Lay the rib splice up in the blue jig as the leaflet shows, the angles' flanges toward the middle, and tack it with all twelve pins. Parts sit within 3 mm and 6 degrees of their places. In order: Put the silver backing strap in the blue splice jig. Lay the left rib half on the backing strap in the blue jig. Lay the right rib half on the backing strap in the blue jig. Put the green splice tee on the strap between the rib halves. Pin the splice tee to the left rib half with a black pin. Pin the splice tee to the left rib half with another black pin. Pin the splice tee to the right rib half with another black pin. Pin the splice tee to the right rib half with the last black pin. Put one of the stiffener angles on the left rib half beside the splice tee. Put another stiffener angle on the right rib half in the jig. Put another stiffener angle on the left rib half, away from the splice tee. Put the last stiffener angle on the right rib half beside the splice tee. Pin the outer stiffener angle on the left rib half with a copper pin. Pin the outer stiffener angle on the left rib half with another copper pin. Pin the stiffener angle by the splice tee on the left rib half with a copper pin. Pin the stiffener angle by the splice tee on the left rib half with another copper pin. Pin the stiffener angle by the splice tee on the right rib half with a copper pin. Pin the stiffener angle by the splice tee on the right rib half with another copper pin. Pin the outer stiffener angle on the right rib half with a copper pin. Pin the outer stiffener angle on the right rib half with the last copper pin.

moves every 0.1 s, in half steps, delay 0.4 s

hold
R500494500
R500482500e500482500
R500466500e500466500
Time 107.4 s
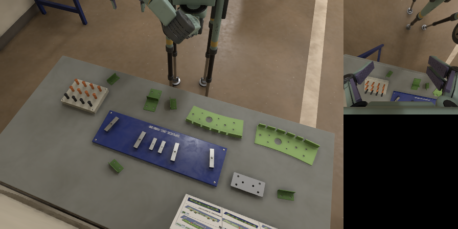C560 R443677493500600500600500493120e500655436

R500462500e500458498
R500472500e500468498
R500486500
hold
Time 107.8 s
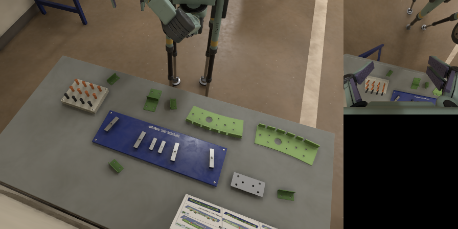C560 R443673493500600500600500492120e500651436

hold
hold
hold
hold
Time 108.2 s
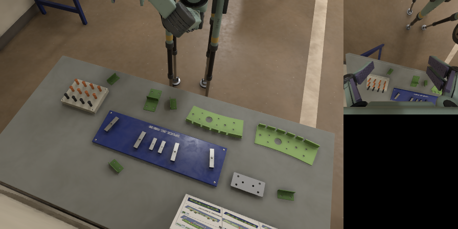C560 R443669493500600500600500493120e500647435

B505504494
B515512482
B527521469
B536528459
B542532452
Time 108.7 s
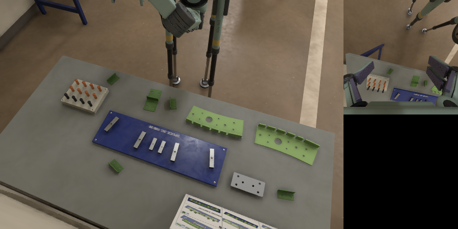C560 R443669493500600500600500492120e500647435

B545534448
B543532450
B539529455
B531524464
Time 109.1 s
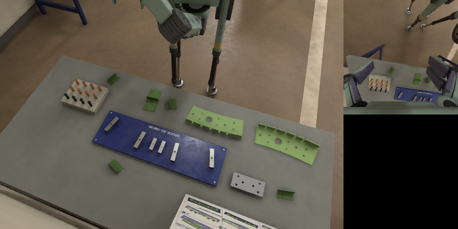C560 R445669488500600500598500483120e497647427

B521516476
B509507489
hold
hold
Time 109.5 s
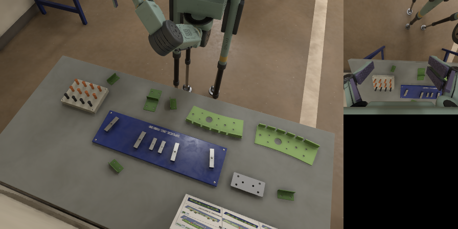C560 R447669480500600500595500468120e488647410

hold
hold
hold
hold
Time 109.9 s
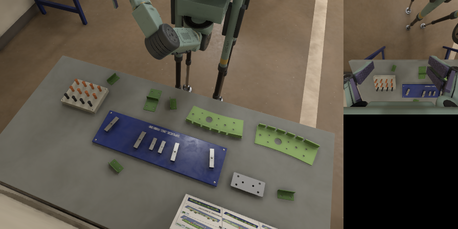C560 R447669480500600500594500466120e486647409

R501510480500500500460
R504524454500498500460
R506538428500494500460
R507544412500490500462
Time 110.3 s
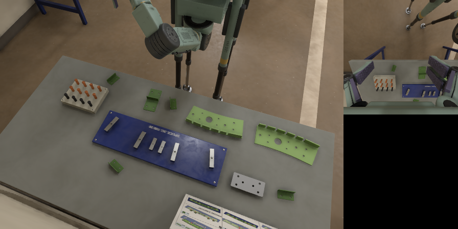C560 R447669480500600500594500466120e486647409

R509548404500486500500e560556442
R509550402500482500500e587534453
R511550402498478500500e597524463
R515548401498474500500e605514473
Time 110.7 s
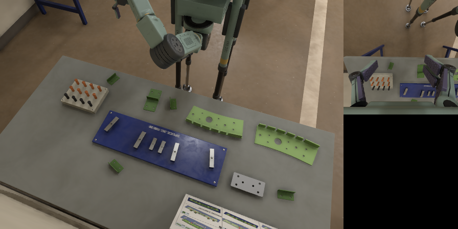C560 R448676466500600500595500470098e493656399

R519546403500474500500e603516481
R527544403500474500500e610508492
R535542403498474500500e602518495
R541536407498476500500e600514503
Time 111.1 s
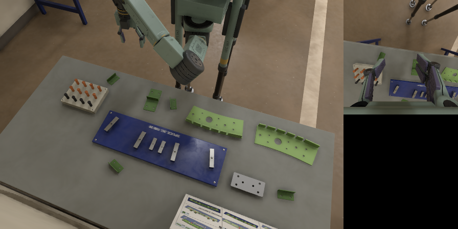C560 R451687445500600500599500485076e513663391

R547536406500476500500e604508513
R553532410500474500500e599510519
R559528414498474500500e599502529
R563526414498474498500e593506531
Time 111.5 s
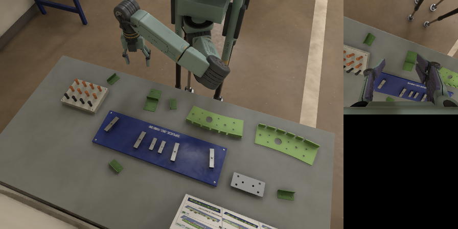C560 R457695427500600500600500502076e530666389

R569522418498474500500e587512533
R571522420500474500500e585502543
R571520422500476498500e573496544
R575518421498476498500
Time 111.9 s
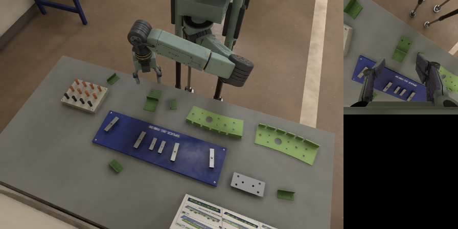C560 R471702406500600500597500523076e557668395

R574518424498476500500
R575520421498474500500e553496544
R575520421498474500500e545486545
R576518423498474498500e535500531
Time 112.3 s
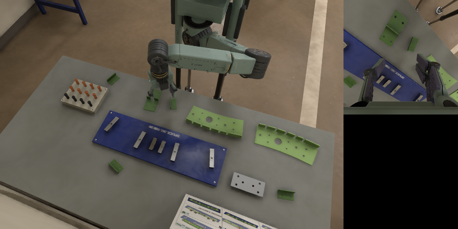C560 R487707389500600501592500540076e573670404

R575520419500474498500
R573520422500476500500
R574518424498476500500
R575518421498474498500
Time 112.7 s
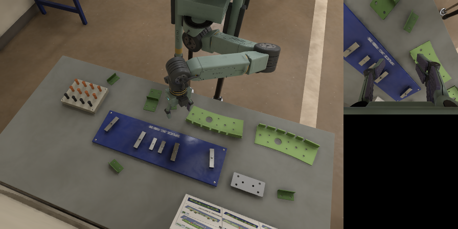C560 R504711373500600500582500557076e583671412

R574518424498474498500
R573520422498474500500
R575520421498474500500
R573520420498476498500
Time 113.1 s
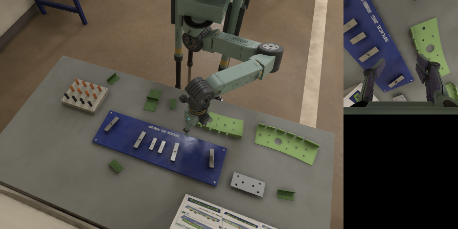C560 R521715356500600501570500571076e586675414

R573518420498476498500
R571518422498476500500
R571518422498476500500
R571520422498476498500
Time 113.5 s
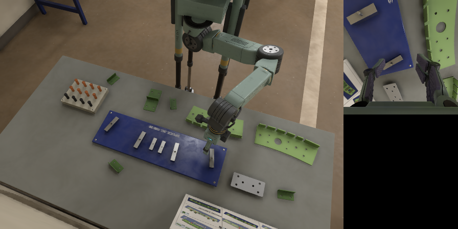C560 R535719342499600501557500582076e587677414

R569520422498482498500
R568520424498488498500
R558520434498492498500
R540518451
